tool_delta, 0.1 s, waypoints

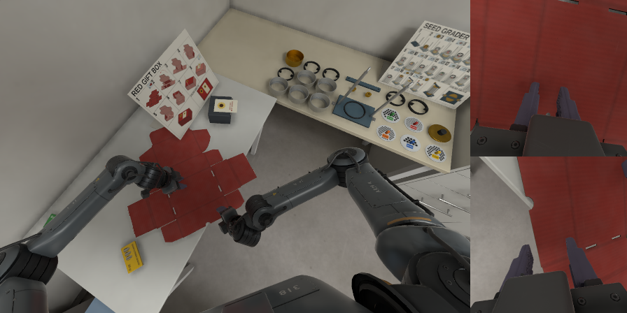R -49 757 36, -40 88 27, -40 -43 81, 50. L -234 760 171, 23 97 11, 44 0 -90, 28. Base. Camera 807, 0 93 36, 100 0 0

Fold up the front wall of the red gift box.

R497490521488500497500 L490502520500500500500 B500500500
